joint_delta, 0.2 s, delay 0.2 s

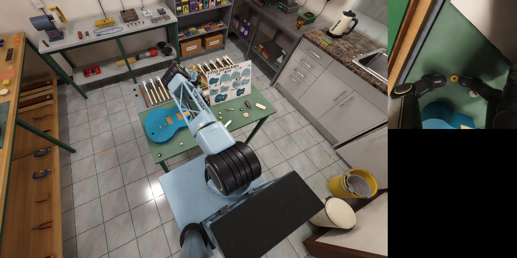R joints 0 91 -40 59 57 49 107, 808 -282 10, -5 -2 -100, -89 -46 5, 23, tips 0 -24 158, 30 124 158, 0 23 160, -30 124 157. Torso joints 824. Camera -2 172 1118, 43 -23 -87, -48 -88 0

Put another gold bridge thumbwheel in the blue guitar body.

R502505502495500498501501t500501500i500502498m500500500r500500500
